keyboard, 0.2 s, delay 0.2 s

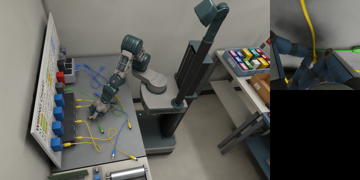R -162 1077 639, -39 91 -16, -32 -30 -90, 32, tips 0 -31 128, -24 0 98, 0 20 154, -22 0 155. Base. Camera 1916, 7 77 63, 100 -10 0

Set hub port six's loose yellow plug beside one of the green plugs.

> d12 r4 s5 i1 q4 l1 x15
